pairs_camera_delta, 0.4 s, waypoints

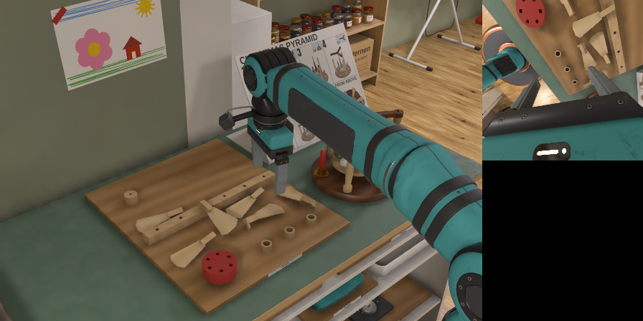R 56 28 1149, 1 84 55, -40 -50 77, 94. Camera 848, 0 -84 -55

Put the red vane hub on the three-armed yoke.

position x=-99 y=+141 z=-29 rotation rx=-0.2 ry=-4.4 rz=-2.9
